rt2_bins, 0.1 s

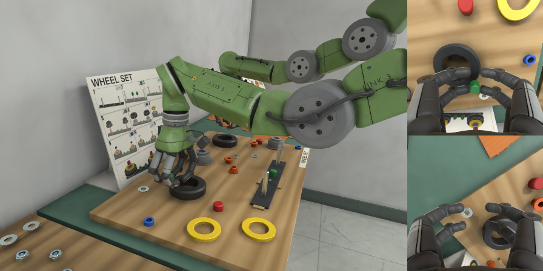R 559 -421 55, -5 -4 -100, -84 54 2, 33, tips 18 -25 131, 18 25 131, -18 25 131, -18 -25 131. L 533 83 57, 1 0 -100, 20 98 0, 14, tips 18 15 130, 18 -15 131, -18 -16 131, -18 16 132. Base. Camera 246 611 387, 36 -87 -33, -92 -39 4

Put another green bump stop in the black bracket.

0 130 125 123 128 127 129 187 128 128 128 128 128 128 128 128 128 128 128 128 113 117 128 128 128 113 227 128 128 128 128 128 128 128 128 128 128 128 128 128 128 128
